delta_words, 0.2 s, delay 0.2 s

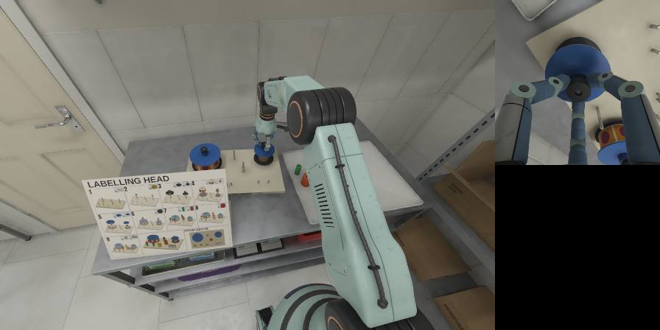R 77 600 633, 1 100 0, -78 0 -63, 23, tips 0 -19 146, 19 10 147, -16 11 146. Base. Head -12 50. Camera 1564, 0 76 65, 100 0 0

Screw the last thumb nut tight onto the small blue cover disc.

R right 2 cw 51 close 15t500517491i476487487m519486488 B500500500
